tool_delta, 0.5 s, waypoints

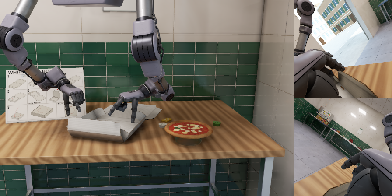R -110 382 1193, -38 90 -19, -85 -43 -31, 69, tips 15 -11 123, 26 103 125, 5 44 74, -11 40 66, -27 37 60. L -334 384 1279, 24 94 -26, -71 35 61, 69, tips 15 11 123, 26 -103 125, 5 -44 74, -11 -40 67, -27 -37 60. Base. Camera 506, 0 24 97, 100 0 0

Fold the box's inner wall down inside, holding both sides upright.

R498482539500500500499t500500500i500499500m500500500r500500500l500500501 L519517538508511524499t500500500i500501500m500500500r500500500l500500500 B500500500
